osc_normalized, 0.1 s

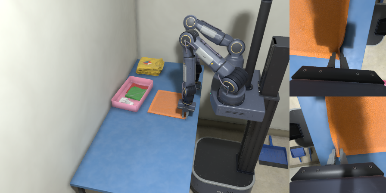R 313 -97 15, 6 2 -100, 100 -3 6, 13. L 320 143 15, 7 -2 -100, -100 4 -7, 13. Base. Camera 188 1443 1159, 24 -76 -60, -96 -28 -3

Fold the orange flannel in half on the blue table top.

[0.005, -0.002, -0.002, 0.000, 0.000, 0.000, 0.80, 0.003, 0.000, 0.000, 0.000, 0.000, 0.000, 0.79, 0.000, 0.000, 0.000]
